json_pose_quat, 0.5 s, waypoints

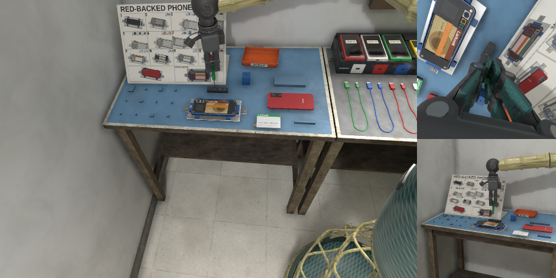R 856 -115 945, 0 0 -100, 78 -63 0, 6. Base. Camera 271 425 1585, 46 -37 -81, -72 -69 -9
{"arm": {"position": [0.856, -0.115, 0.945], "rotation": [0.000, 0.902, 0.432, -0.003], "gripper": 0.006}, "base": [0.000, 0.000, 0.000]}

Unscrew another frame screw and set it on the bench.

{"arm": {"position": [0.853, -0.111, 0.946], "rotation": [0.001, 0.907, 0.420, -0.002], "gripper": 0.000}}
